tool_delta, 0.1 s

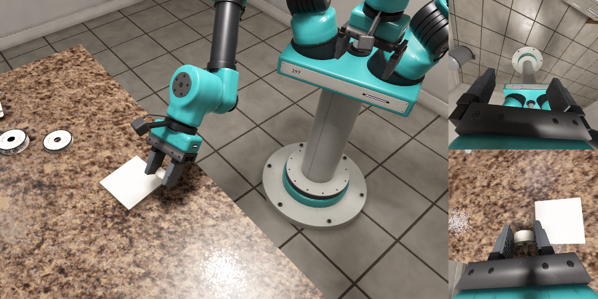R -126 606 452, -39 74 -55, -81 2 59, 37. L 290 440 619, 0 100 0, -77 0 64, 94. Camera 680, 1 76 65, 100 -1 0

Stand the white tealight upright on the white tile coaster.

R500516501498488501498 L500500500
